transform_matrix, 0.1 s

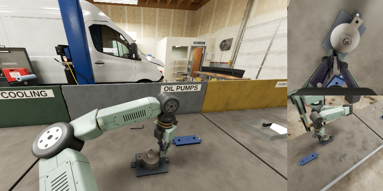R 554 -159 71, 0 0 -100, 87 49 0, 8. Base. Camera 247 -16 466, 92 -16 -35, -17 -98 0
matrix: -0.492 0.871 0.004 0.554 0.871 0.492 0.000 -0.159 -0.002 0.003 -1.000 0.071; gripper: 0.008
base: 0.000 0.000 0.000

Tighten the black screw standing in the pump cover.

matrix: -0.008 1.000 -0.005 0.551 1.000 0.008 0.002 -0.160 0.002 -0.005 -1.000 0.070; gripper: 0.000
